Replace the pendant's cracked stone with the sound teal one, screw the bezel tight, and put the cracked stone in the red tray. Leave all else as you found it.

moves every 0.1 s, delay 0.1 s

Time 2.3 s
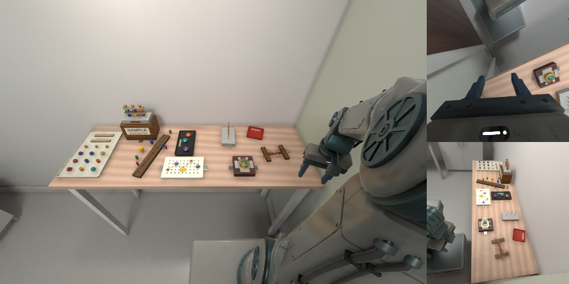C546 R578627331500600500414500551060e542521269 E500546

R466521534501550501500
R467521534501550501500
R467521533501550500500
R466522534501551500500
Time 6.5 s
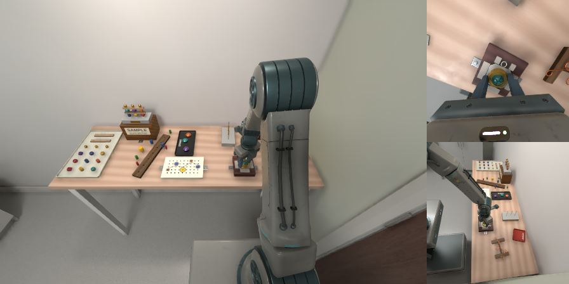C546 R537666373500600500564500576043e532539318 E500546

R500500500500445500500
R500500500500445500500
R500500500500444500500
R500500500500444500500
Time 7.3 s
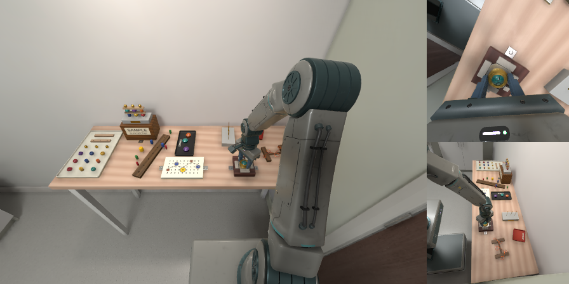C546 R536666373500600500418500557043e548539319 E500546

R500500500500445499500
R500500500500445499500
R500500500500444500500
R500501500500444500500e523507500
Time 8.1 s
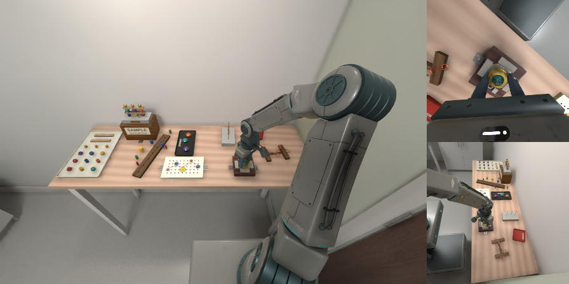C546 R537665373500600500442500418043e565544319 E500546

R500500500501445500500e523510501
R500500500501445500500
R500501500500444500500
R500501500500444500500
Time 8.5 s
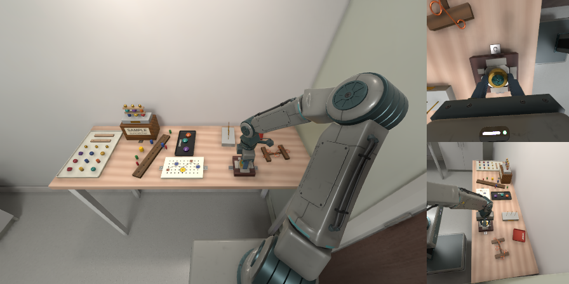C546 R536666373500600500522500402043e575548320 E500546

R500501500500445500500
R500501500500445500500e524517501
R500501500500448501500
R500500500500453501500
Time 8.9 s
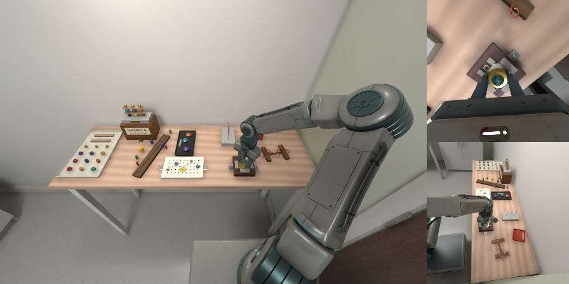C546 R536665373500600500586499448043e584555320 E500546

R500501500501464500500
R500501500501476500512
R500501500500488500500
hold
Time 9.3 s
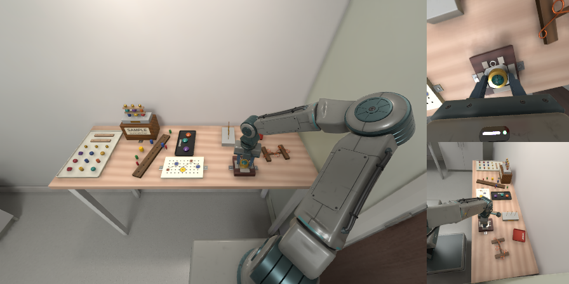C546 R537666373500600500599500485055e588558320 E500546

hold
R499499500500500501500
hold
R500500500
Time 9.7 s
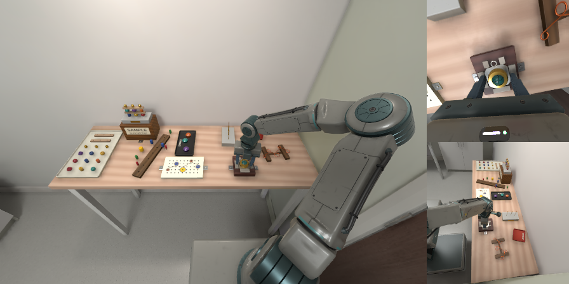C546 R536665373500600500599500486055e588558320 E500546

hold
hold
R500500500500508500500
R500499500500518500500
R500499500500531499500e490491499
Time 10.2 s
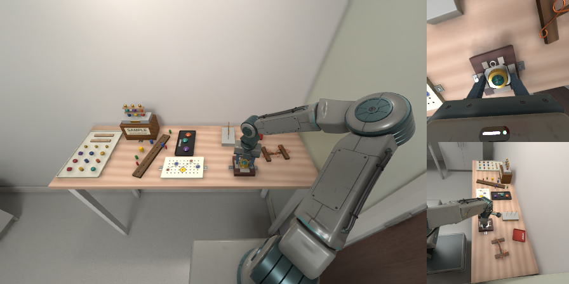C546 R536665373500600500596500473055e587557320 E500546

R500500500500542500500
R500500500500550500500
R500499500500554500500
R500499500500555500500
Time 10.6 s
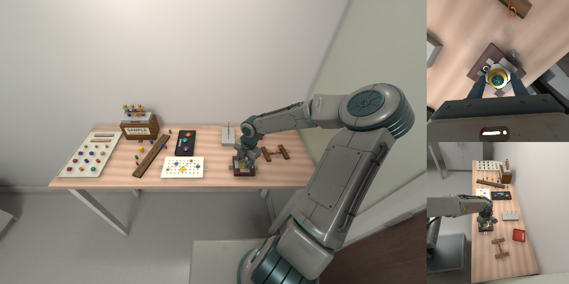C546 R536665373500600500556500417055e579551320 E500546

R500500500500555500500
R500500500500556500500e481489500
R500500500500556501500
R500500500500555501500
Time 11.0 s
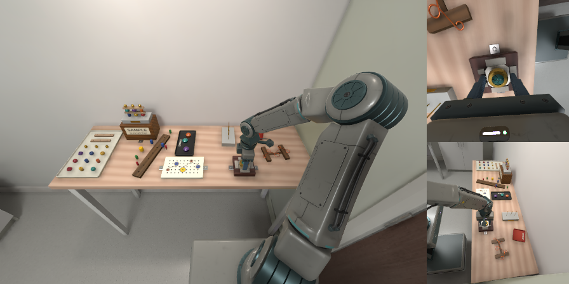C546 R537666373500600500466500406055e570546319 E500546

R500500500500555500500
R500500500500556500500
R500500500500556500500
R500500500499555500500
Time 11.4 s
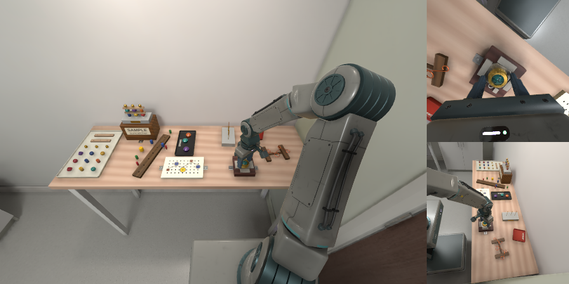C546 R537666373500600500412500453055e560542319 E500546

R500499500500555500500
R500500499500556501500
R500500499500556501500e485496499
R500500500500555500500
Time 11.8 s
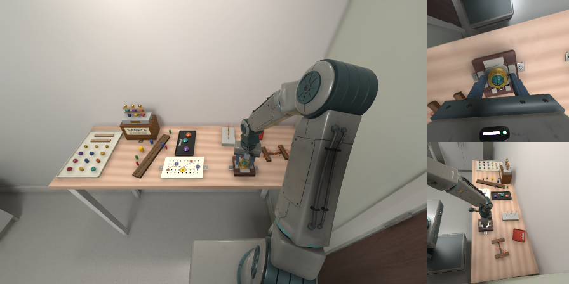C546 R536666373500600500406500534055e552540319 E500546

R500500500500555500500
R500500500500555500500
R500500500500555500500
R500500501500556500500
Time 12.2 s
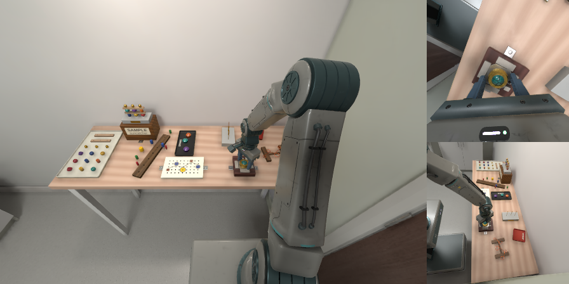C546 R536666373500600500461500592055e543539318 E500546

R500500500500556500500e485499500
R500500500500555500500
R501500499500555500500
R500500500500555500500
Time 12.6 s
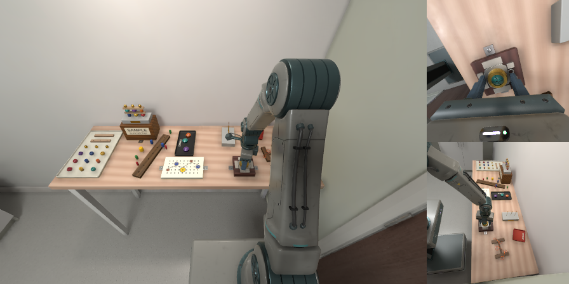C546 R536666373500600500542500591055e536538318 E500546

R500500500500555500500
R500500500500552500500
R500500500501547500500
R500500500501536500500
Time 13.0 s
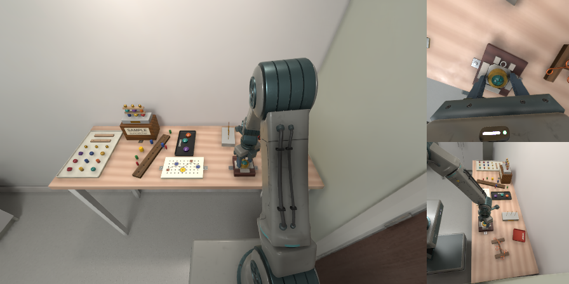C546 R536666373500600500594500535055e529539318 E500546

R500500500500524500500
R500500500500512500500
hold
hold
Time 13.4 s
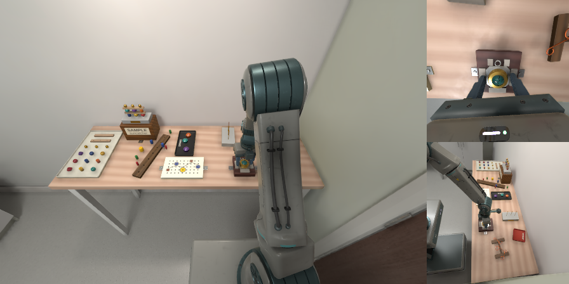C546 R536666373500600500599500513055e526539318 E500546

R501499500500499500473
hold
R500500500
hold
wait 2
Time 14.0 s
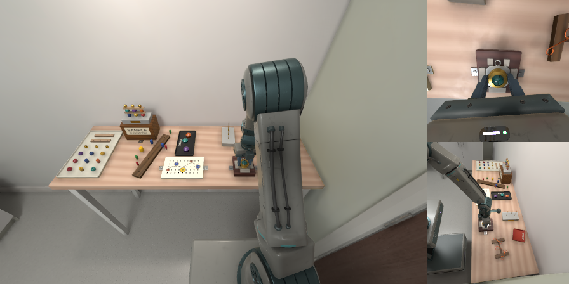C546 R536666373500600500599500514043e526539318 E500546

R500500500500492500500
R500500500500482500500
R500500500500469500500
R500500500500458500500
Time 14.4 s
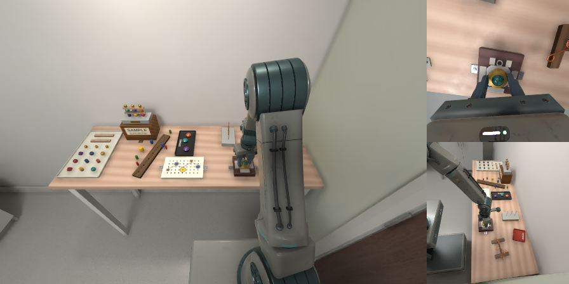C546 R536666373500600500588500547043e529539318 E500546

R500500500500450499500
R500500500500446499500
R500500500499445500500
R500500500499445500500
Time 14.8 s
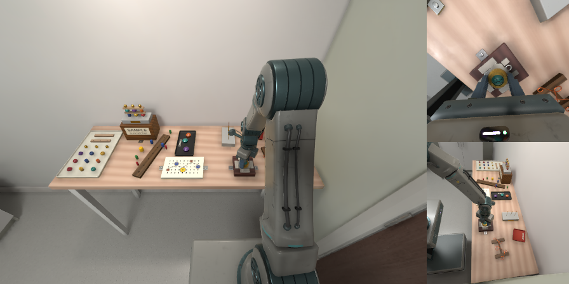C546 R536666373500600500538500593043e535538318 E500546

R500500500500445500500e521500500
R500500500500444500500
R500500500500444500500
R500500500500445500500
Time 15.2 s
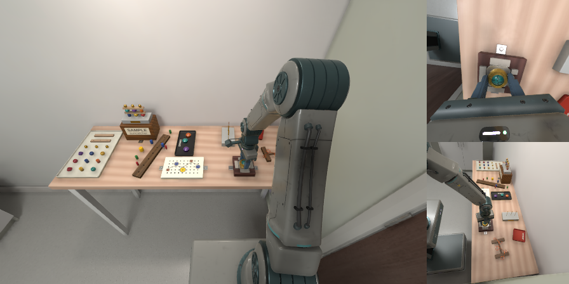C546 R536665373500600500457500590043e543538318 E500546

R500500500500445500500
R500500500500444500500
R500500501500444500500
R500500501500445500500e521504500
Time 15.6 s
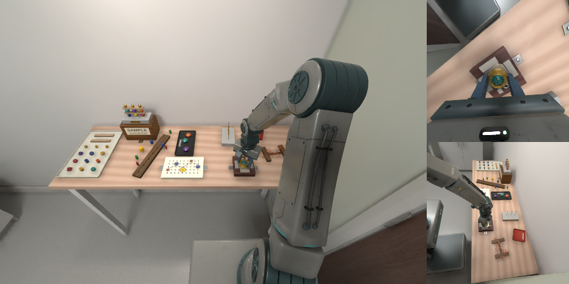C546 R536665373500600500404500529043e551539319 E500546

R500500501500445500500
R500500501501444500500
R500500501501444500500
R500500501500445500500
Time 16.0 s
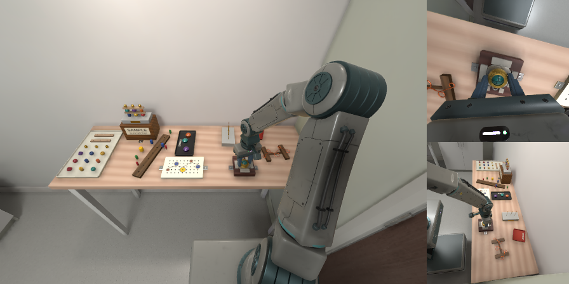C546 R537665373500600500420500440043e560542319 E500546

R500500501500445500500e523508501
R500500500501444500500
R500500500501444500500
R500500500500444500500
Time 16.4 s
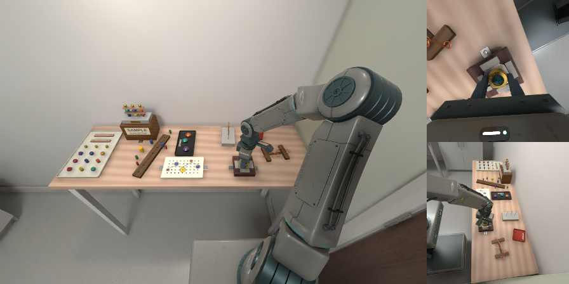C546 R537665373500600500491500400043e569545319 E500546

R499501501500444500500e524513502
R499501500500445500500
R499500500500445500500
R500500500500445500500
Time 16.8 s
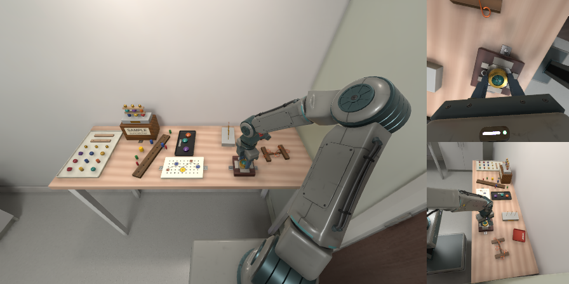C546 R537665373501600500559499419043e578550320 E500546

R500500500500448501500e523517501
R500500500500453500500
R500500500500464500500
R500501500500476500512
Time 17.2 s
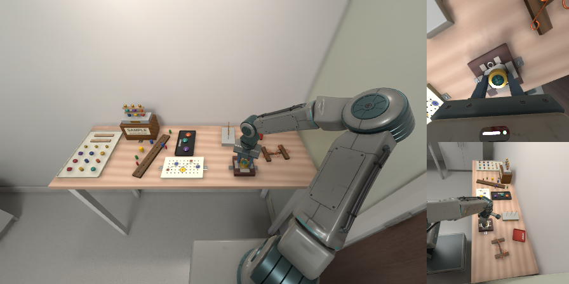C546 R537665373501600500597499475043e586556320 E500546

R500500500500488500500
R500500500500496500500
hold
hold
